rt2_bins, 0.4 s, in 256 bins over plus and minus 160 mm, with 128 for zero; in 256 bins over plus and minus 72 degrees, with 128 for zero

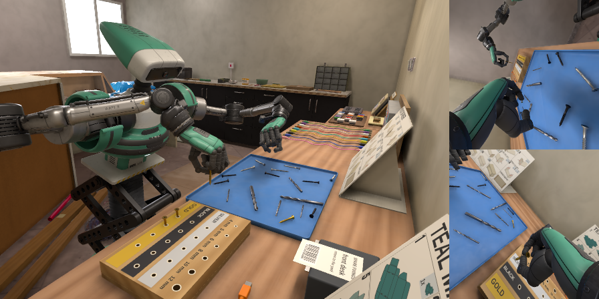R 526 -190 137, 9 3 -100, 93 36 9, 0, tips 18 35 106, 19 52 108, 7 44 66, -10 41 60, -22 40 54. L 566 165 103, 42 -34 -84, 34 92 -20, 12, tips 18 -28 107, 17 -66 108, 6 -43 74, -10 -40 66, -21 -39 59. Base. Camera 862 -737 426, -46 83 -32, 87 49 4

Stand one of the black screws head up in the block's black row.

0 117 39 114 124 125 102 255 128 128 128 128 128 128 128 128 128 128 128 128 128 128 128 140 137 106 142 155 142 223 128 128 128 128 128 128 128 128 128 128 128 128 128 128 128 128 128 128
